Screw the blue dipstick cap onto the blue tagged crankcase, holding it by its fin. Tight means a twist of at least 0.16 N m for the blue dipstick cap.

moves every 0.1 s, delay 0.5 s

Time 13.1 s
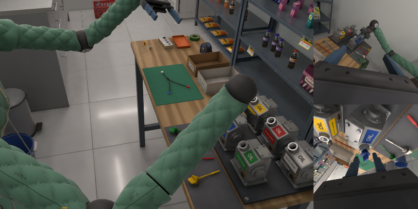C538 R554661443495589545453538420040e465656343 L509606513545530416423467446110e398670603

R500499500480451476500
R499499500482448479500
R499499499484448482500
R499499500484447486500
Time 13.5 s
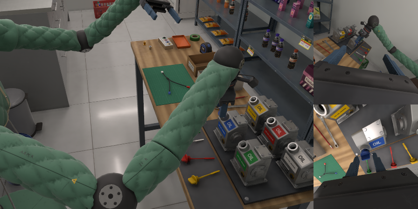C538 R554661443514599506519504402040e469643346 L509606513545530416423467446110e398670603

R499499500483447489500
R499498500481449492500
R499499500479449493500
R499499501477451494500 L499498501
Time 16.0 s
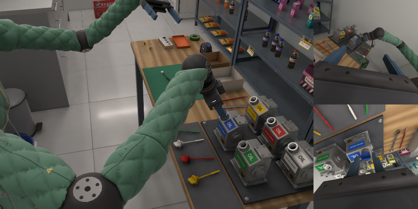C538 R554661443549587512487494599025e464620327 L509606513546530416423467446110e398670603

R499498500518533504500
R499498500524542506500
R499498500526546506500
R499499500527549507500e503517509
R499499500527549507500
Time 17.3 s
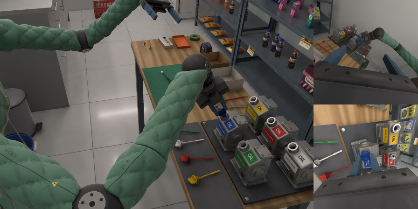C538 R554661444549586512586450507025e464635329 L509606513546530416423467446110e398670603

R499499499528549507500
R499499499528549507500
R499499500527548507500
R499499500528549507500
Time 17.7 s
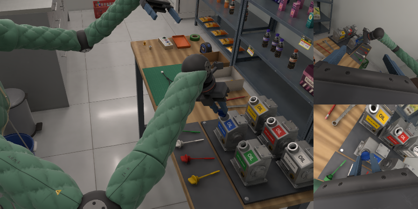C538 R555661444549586512574466442025e464641331 L509606513546530416423467446110e398670603

R499499500528548507500
R499499500528549507500
R499499500528549507500
R499499500526546506500
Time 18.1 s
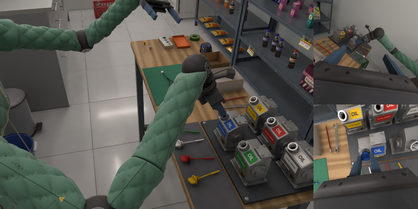C538 R555661444549587512507509401025e463653336 L509606513546530416423467446110e398670603

R499499500522538505500
R499499500515526504513
hold
R499499500502503501500
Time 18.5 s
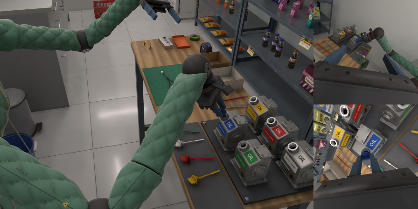C538 R555661443549587512450539423025e462661340 L509606513546530416423467446110e398670603

hold
hold
hold
R499498500496492499500
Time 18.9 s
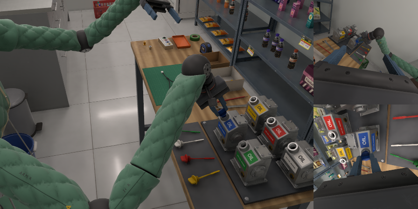C538 R555661443549587512417550477025e460671346 L509606513546530416423467446110e398670603

R499498499489480497500
R499498499481466495500
R499498500476456493500
R499498500473451493500
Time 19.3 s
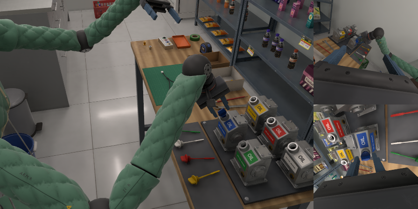C538 R555662444548587512416550478038e460671347 L509606513546530416423467446110e398670603

R499498500472450493500
R499498499472449493500
R498498500472450493500
R499497499472450493500
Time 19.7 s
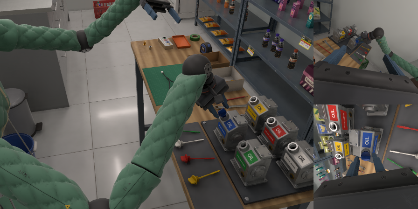C538 R555662444549587512438544435038e461663341 L509606513546530416423467446110e398670603

R499498500472449493500
R499498499472449493500
R498498500472449493500
R498498501473450493500
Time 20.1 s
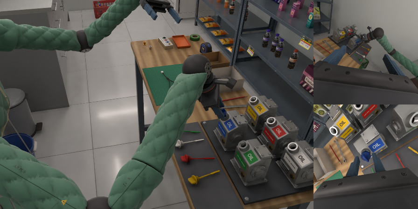C538 R555662443549587511503511401038e463652335 L509606513546530416423467446110e398670603

R499498500472449493500
R499498500472450493500
R499498500472451493500
R498498500472449493500
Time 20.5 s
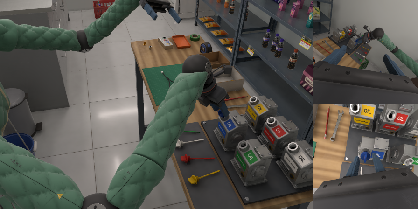C538 R555662443549587512566472431038e464642331 L509606513546530416423467446110e398670603

R499498500472449493500
R499498500472449493500
R499498500471449493500
R498498500472450493500
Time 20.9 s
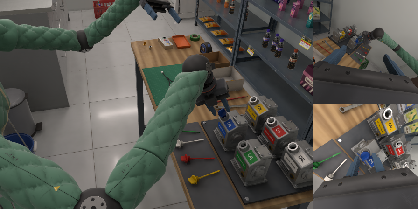C538 R555662443549586512587450506038e464634329 L509606513546530416423467446110e398670603

R498498500472450493500
R499498500473453493500e503484504
R499497500477460494500
R499498500484471496500
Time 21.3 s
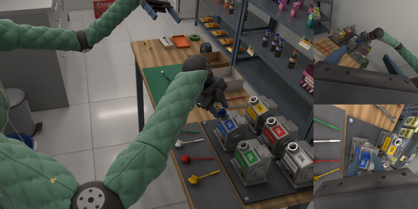C538 R555662443549586512557458571038e464628328 L509606513546530416423467446110e398670603

R498499500493486499500
hold
hold
R499498500500500500462
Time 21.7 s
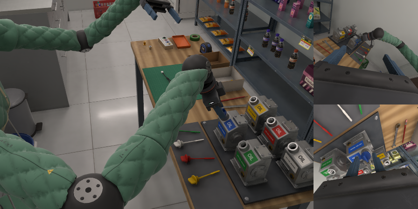C538 R555662443549586512493490599038e464621327 L509606513546530416423467446110e398670603

hold
hold
hold
hold
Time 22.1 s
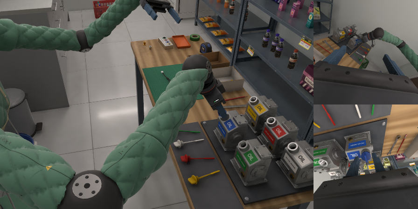C538 R555662443548587512474501597038e464618327 L509606513546530416423467446110e398670603

hold
R499498500501503500500
R499498500507514502500
R499498500515527504500
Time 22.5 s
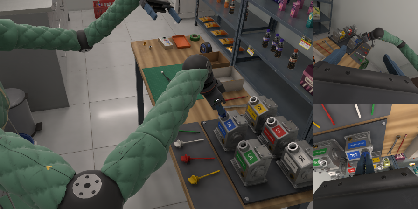C538 R555662443548587512474501597004e464618327 L509606513546530416423467446110e398670603

R499499500522539505500
R499499500526546506500
R499499500528549507500
R499499500529551507500
R499499500529551507500
R499499500529550507500
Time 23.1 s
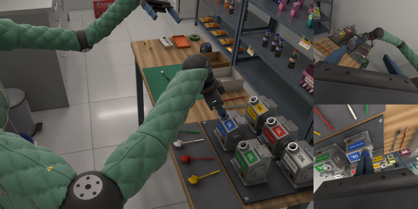C538 R555662443549587512501486599004e464622327 L509606513546530416423467446110e398670603

R499499500528550507500e502519509
R499499500528550507500
R499499500529550507500
R499499500529550507500
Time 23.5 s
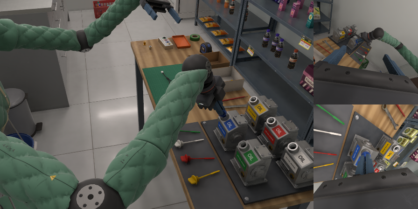C538 R555662444549586512564455563004e464629328 L509606513546530416423467446110e398669603

R499499500529550507500
R499499500529551507500
R499499500529550507500
R499499500529550507500
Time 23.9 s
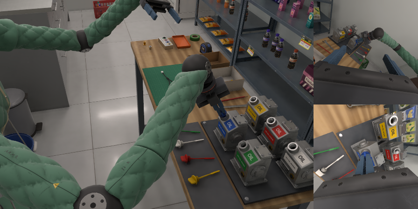C538 R555662444549587511587451496004e464634329 L509606513546530416423467446110e398670603

R499499500529551507500
R499499500528550507500
R499499500529550507500
R499499500529551507500
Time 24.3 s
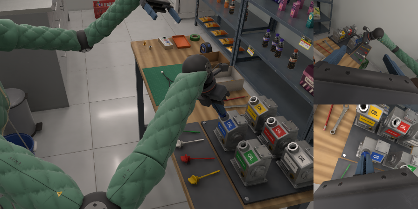C538 R555662444549587512553481418004e463646333 L509606513546530416423467446110e398670603

R499499500529551508500
R499499500528550508500
R499499500525543506500
R499499500520534505534
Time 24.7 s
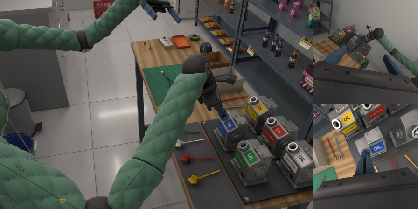C538 R555662444549586512485521404004e462656337 L509606513546530416423467446110e398670603

R499499499512519503500
hold
R499499500
hold
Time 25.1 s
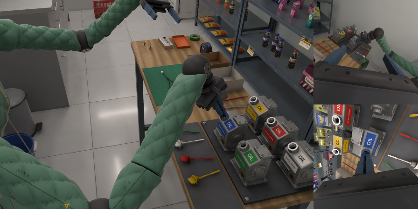C538 R555662444549587511426548452004e461667344 L509606513546530416423467446110e398670603

hold
R499498500499498500500
R499498500492487498500
R499498499485473496500
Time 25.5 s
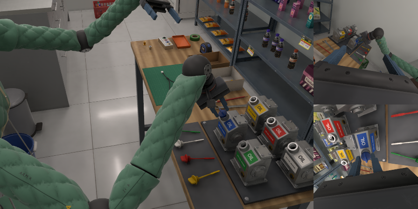C538 R555662443549587512416550478038e460670346 L509606513546530416423467446110e398670603

R499498499478460494500
R499498499475454494500
R499498500472451493500
R499498500472450493500
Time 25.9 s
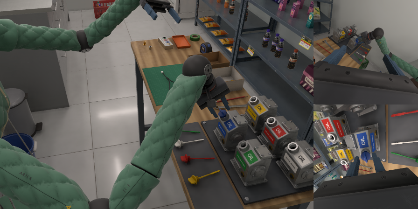C538 R555662444548587512417550477038e460670346 L509606513546530416423467446110e398670603

R498498500473450493500
R499498499473450493500
R499498499472449493500
R499498500472450493500
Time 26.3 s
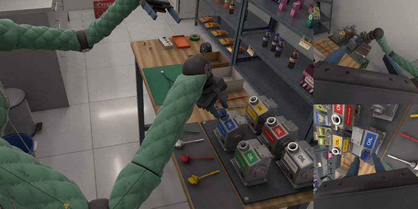C538 R555662444549587512445541428038e462662340 L509606513546530416423467446110e398670603

R499498500472450493500
R498498500472449493500
R498497500472450493500
R498498500472450493500
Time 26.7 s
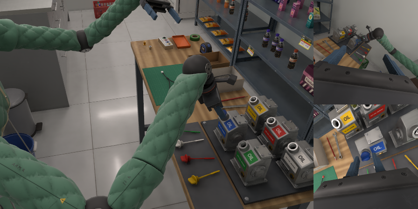C538 R555662444549586512513506401038e463651335 L509606513546530416423467446110e398670603

R499498500472449493500
R499498500473450494500
R499498500472450493500
R499499500472450493500
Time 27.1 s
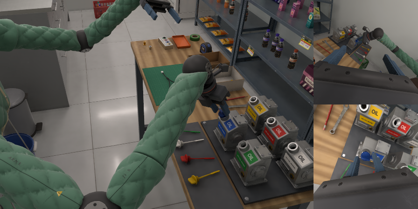C538 R555662444549587512572467439038e464641331 L509606513546530416423467446110e398670603

R499498500472449493500
R499497500472449493500
R498498500472449493500
R498498500472451493500e504483505
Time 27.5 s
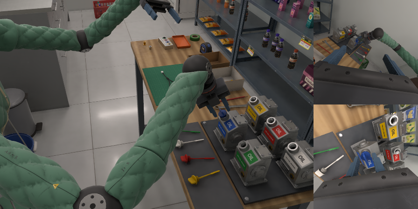C538 R555662444548587512583450527038e464631329 L509606513546530416423467446110e398670603

R499498500475457494500
R499498500481466495500
R499498500489479497500
hold
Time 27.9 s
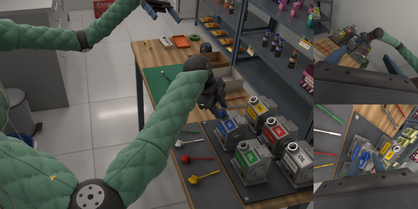C538 R555662444548587512542465584038e464625328 L509606513546530416423467446110e398670603

R498498500499499500500
hold
hold
R499498501
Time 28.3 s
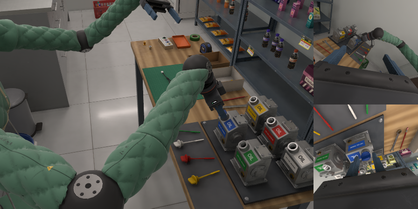C538 R555662443549587512482497598038e464619327 L509606513546530416423467446110e398670603

R498499501500500500462
hold
hold
R499498500
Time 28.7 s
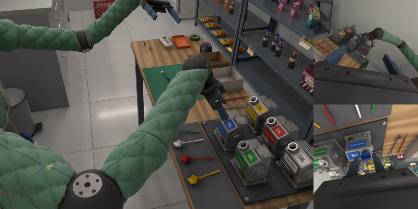C538 R555662443548587512475501597038e464618327 L509606513546530416423467446110e398670603

hold
hold
R499498501501502500500
R499498501508513502500
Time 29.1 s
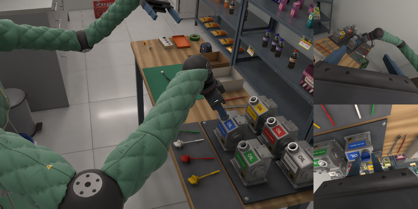C538 R555662443548587512475501597025e464618327 L509606513546530416423467446110e398670603

R499498501515527503500
R499498501522539505500
R499498500526546506500
R499498500528549507500
R499498500529550507500
R499498500528550507500
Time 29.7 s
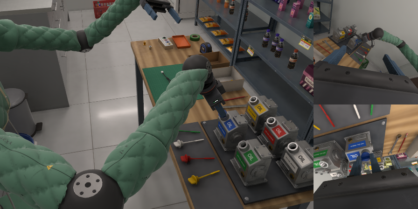C538 R555662444548587512487494599025e464620327 L509606513546530416423467446110e398670603

R499498500528551507500
R499499500528551507500e502520510
R499499500528550507500
R498499499528550507500
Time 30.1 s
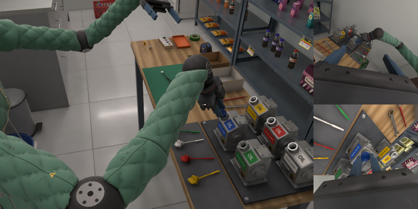C538 R555662444548587512543465583025e464625328 L509606513546530416423467446110e398670603

R498499499528550507500
R498499499528550508500
R498499500528550508500
R498499500528550507500
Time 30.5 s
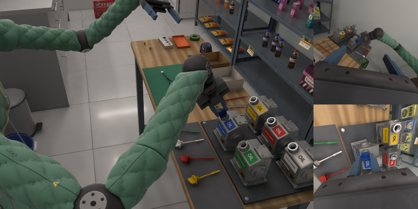C538 R555662444549587512587450506025e464634329 L509606513545530416423467446110e398669603

R498499500529551507500
R498499500529550508500
R497500500528549508500
R497500500528550507500
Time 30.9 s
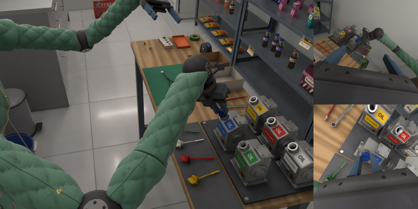C538 R555662444549586512567471431025e464643332 L509606513546530416423467446110e398670603

R497500500529551507500
R497500501529551508500
R498499501528549508500
R498499501524541506500e498524520
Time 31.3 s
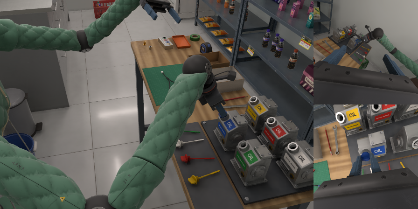C538 R555662444549587512503512401025e463653336 L509606513545530416423467446110e398670603

R498499501520534505513
R498499501512520503500
hold
hold
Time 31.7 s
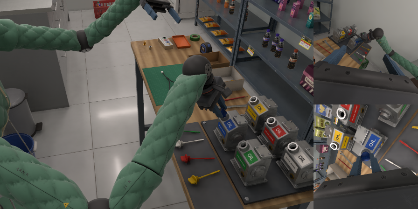C538 R555662443549586511437544436025e461664342 L509606513546530416423467446110e398670603

R499499500499498500500
R499499500493487499500
R499498500485473497500
R499497499478461494500
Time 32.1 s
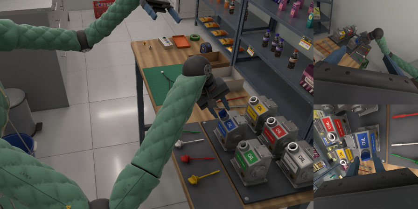C538 R555663444549586512417550476038e460669345 L509606513546530416423467446110e398670603

R499498499474454493500
R499498499473451493500
R499498500472449493500
R498498500472449493500
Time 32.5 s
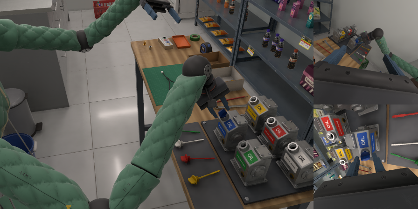C538 R555663444548587512421549464038e461666344 L509606513546530416423467446110e398670603

R499498499472449493500
R499498500472449493500
R499498500471449493500
R498498500472449493500
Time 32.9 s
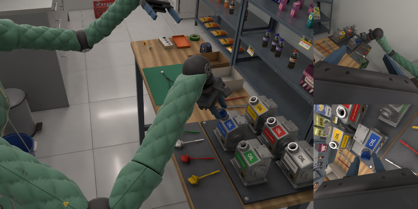C538 R555663444549587511459534415038e462658339 L509606513546530416423467446110e398670603

R498498500472450494500
R499498499472450493500
R499498500472450493500
R499498500472449493500
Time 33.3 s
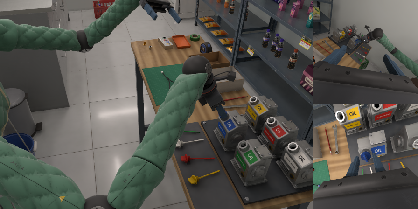C538 R555663444549586512539490408038e463645333 L509606513546530416423467446110e398670603

R499498501472449494500
R499498500472450493500
R498498500472450493500
R498498499472449493500
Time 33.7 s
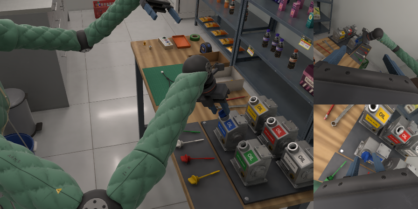C538 R555663444549586511584457466038e464636330 L509606513546530416423467446110e398670603

R499497500473450493500
R499498500472449493500
R499498500472450493500
R499498500475456494500e504485506
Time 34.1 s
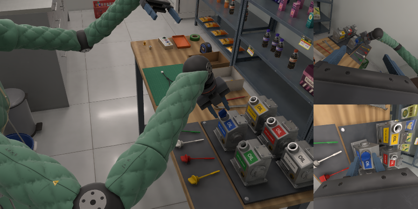C538 R555663444549586512574452547038e464628328 L509606513546530416423467446110e398670603

R498499500480465495500
R499498501488479497500
R499498500495492499500
hold
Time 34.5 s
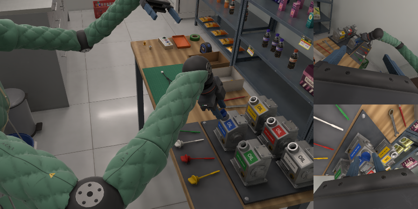C538 R555663444549586512525473593038e464623327 L509606513546530416423467446110e398670603

hold
hold
hold
R498498500500500500462
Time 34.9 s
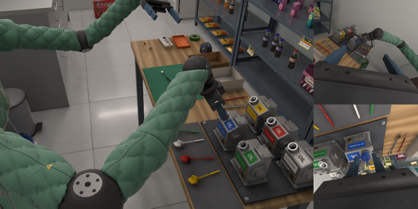C538 R555663444549587512474501597038e464618327 L509606513546530416423467446110e398670603

hold
hold
hold
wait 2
R499498501504507501500
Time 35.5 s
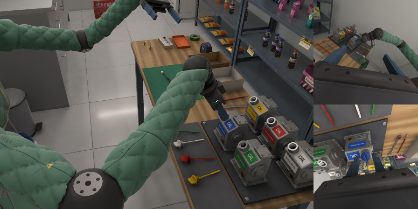C538 R555663444549587512474502597038e464618327 L509606513546530416423467446110e398670603

R499499501511520503500
R499499501519534504500
R499499501524543506500
R499499500527548507500
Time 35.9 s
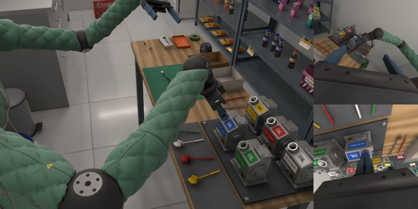C538 R555663444548587512474501597004e464618327 L509606513546530416423467446110e398670603

R499499500529551507500
R499499500528551507500
R499499500528551507500
R499499500529552508500
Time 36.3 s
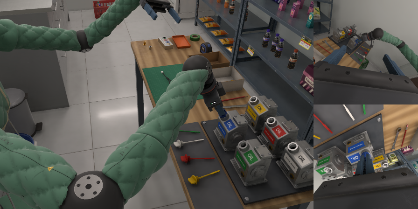C538 R555663444549587512507483598004e464622327 L509606513546530416423467446110e398670603

R499499500529551508500e502520510
R499499500528550507500
R499499500529551507500
R498499500528549507500
